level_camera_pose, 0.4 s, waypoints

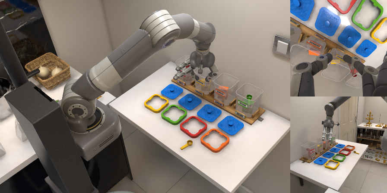R 165 1017 1216, 0 99 14, -96 -3 27, 28, tips 0 -29 174, 30 123 158, 0 22 176, -30 124 158. Camera 1193, -8 67 74, 99 11 0
R541754554500599514404497527028t500500500i500500500m500500500r500500500

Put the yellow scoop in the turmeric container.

R530766521501600506412498547039t500497501i500502498m500508502r500502498
